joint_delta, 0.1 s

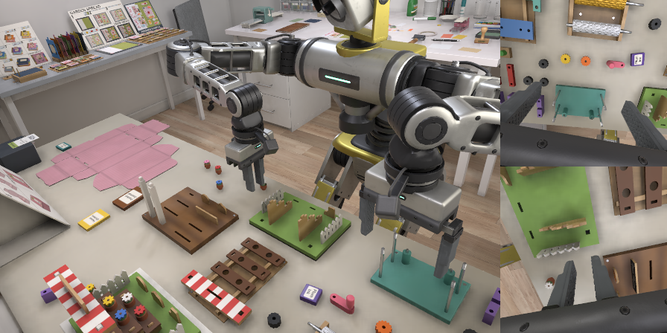R joints 101 25 -98 115 -82 83 -9, 352 -46 110, 0 1 -100, 99 12 0, 22. L joints 110 73 -92 110 -79 104 -142, 380 344 197, 0 0 -100, 0 -100 0, 110. Torso joints 296. Base. Camera 770 544 617, -48 -69 -54, -77 63 -12

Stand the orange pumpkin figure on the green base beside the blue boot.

R494564493471494512407500 B500500500
